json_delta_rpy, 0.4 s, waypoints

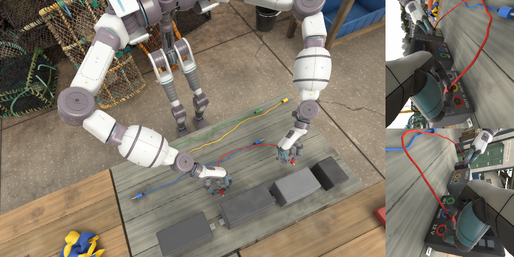R 834 -185 97, 67 -8 -74, 15 99 3, 3, tips 25 42 133, 27 73 136, 8 56 79. L 876 170 92, 67 -8 -74, 8 100 -3, 2, tips 24 -42 133, 29 -74 135, 9 -55 78. Base. Camera 1046 -313 1149, -47 14 -87, 47 87 -12

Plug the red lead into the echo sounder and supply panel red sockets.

{"right": {"position": {"x": 14.1, "y": 1.8, "z": -1.9}, "rotation": {"roll": 0.5, "pitch": 0.1, "yaw": 2.9}, "grip": 0.00, "thumb": {"thumb_x": 1.0, "thumb_y": 9.5, "thumb_z": -4.0}, "index": {"index_x": 2.0, "index_y": -10.0, "index_z": -5.0}, "middle": {"middle_x": 0.0, "middle_y": 0.1, "middle_z": 0.0}}, "left": {"position": {"x": 4.4, "y": 0.0, "z": 1.0}, "rotation": {"roll": 0.0, "pitch": 0.0, "yaw": -1.7}, "grip": 0.00, "thumb": {"thumb_x": 2.0, "thumb_y": -5.0, "thumb_z": -2.0}, "index": {"index_x": -1.0, "index_y": 6.0, "index_z": -3.0}, "middle": {"middle_x": 0.0, "middle_y": 0.1, "middle_z": 0.3}}, "base": {"forward": 0.1, "left": 0.0, "turn_left": 0.0}}
